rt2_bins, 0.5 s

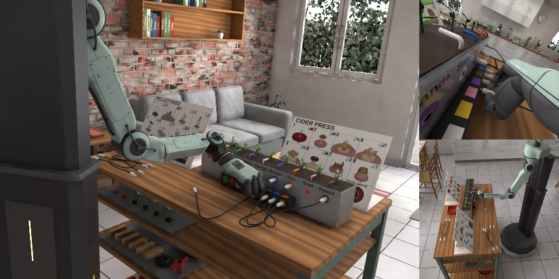R 408 -497 878, 6 -35 -93, -63 -74 24, 0, tips 21 42 129, 25 66 131, 8 54 75, -13 52 67. Base. Camera -909 -567 1468, 94 18 -28, 20 -98 5

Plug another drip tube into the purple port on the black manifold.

0 137 123 129 128 128 105 255 128 128 128 128 128 128 128 128 128 128 128 128 128 128 128
